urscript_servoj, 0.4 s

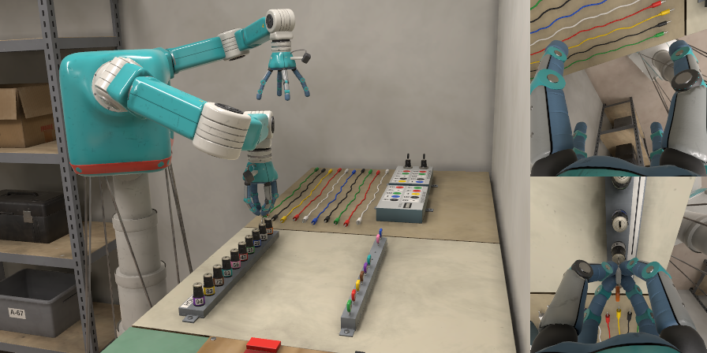R joints 51 60 -66 126 70 -86 -35, 336 -239 92, -1 -1 -100, -34 94 0, 6, tips 0 -10 122, 10 0 122, 0 10 122, -10 0 122. L joints 94 41 -64 90 -80 101 -19, 459 108 342, 0 0 -100, 0 -100 0, 126, tips 0 73 123, 73 0 123, 0 -73 123, -73 0 123. Torso joints 517. Base. Camera 185 -1582 498, 12 97 -23, 99 -13 -5
servoj([0.8931, 1.0437, -1.1494, 2.1979, 1.2143, -1.5069, -0.6147]) # right
rq_move(242) # right
set_thumb([0.000, -0.010, 0.122]) # right
set_index([0.010, 0.000, 0.122]) # right
set_middle([0.000, 0.010, 0.122]) # right
set_ring([-0.010, 0.000, 0.122]) # right
servoj([1.6374, 0.7145, -1.1146, 1.5779, -1.3949, 1.7685, -0.3389]) # left
rq_move(0) # left
set_thumb([0.000, 0.073, 0.123]) # left
set_index([0.073, 0.000, 0.123]) # left
set_middle([0.000, -0.073, 0.123]) # left
set_ring([-0.073, 0.000, 0.123]) # left
set_torso([0.517])
set_base([0.000, 0.000, 0.0000])

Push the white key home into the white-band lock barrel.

servoj([0.8662, 1.0268, -1.1719, 2.1700, 1.1717, -1.4818, -0.6268]) # right
rq_move(255) # right
set_thumb([0.000, -0.003, 0.118]) # right
set_index([-0.002, -0.001, 0.116]) # right
set_middle([0.000, -0.001, 0.116]) # right
set_ring([0.001, 0.000, 0.116]) # right
servoj([1.6376, 0.7132, -1.1150, 1.5751, -1.3952, 1.7687, -0.3405]) # left
set_base([0.000, 0.000, -0.0002])
